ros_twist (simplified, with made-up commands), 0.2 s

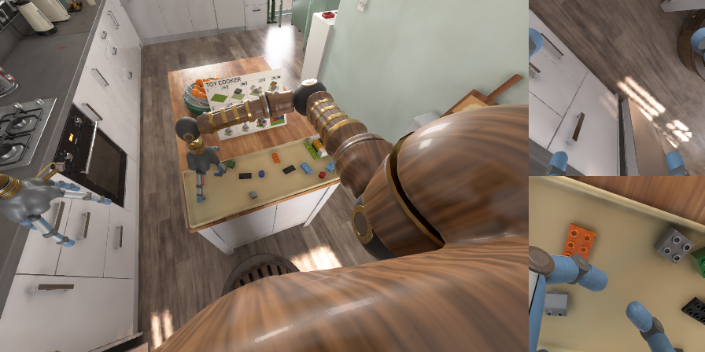R 610 20 58, -1 0 -100, -53 -85 1, 36, tips 0 -27 163, 146 0 157, 0 29 163, -141 0 162. L 579 504 162, 0 0 -100, 0 -100 0, 195, tips 0 110 179, 110 0 179, 0 -110 179, -110 0 179. Camera 100 -25 766, 48 -22 -85, -42 -91 0

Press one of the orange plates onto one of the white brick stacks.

right_twist: {linear: {x: 0.026, y: 0.084, z: -0.004}, angular: {x: 0.00, y: 0.01, z: 0.56}}
right_gripper: {position: 0.040}
right_thumb: {thumb_x: 0.000, thumb_y: -0.019, thumb_z: 0.003}
right_index: {index_x: -0.003, index_y: 0.000, index_z: 0.005}
right_middle: {middle_x: 0.000, middle_y: 0.005, middle_z: -0.004}
right_ring: {ring_x: 0.000, ring_y: 0.000, ring_z: 0.000}
left_twist: {linear: {x: 0.000, y: 0.000, z: 0.000}, angular: {x: 0.00, y: 0.00, z: 0.00}}
left_gripper: {position: 0.195}
left_thumb: {thumb_x: 0.000, thumb_y: 0.000, thumb_z: 0.000}
left_index: {index_x: 0.000, index_y: 0.000, index_z: 0.000}
left_middle: {middle_x: 0.000, middle_y: 0.000, middle_z: 0.000}
left_ring: {ring_x: 0.000, ring_y: 0.000, ring_z: 0.000}
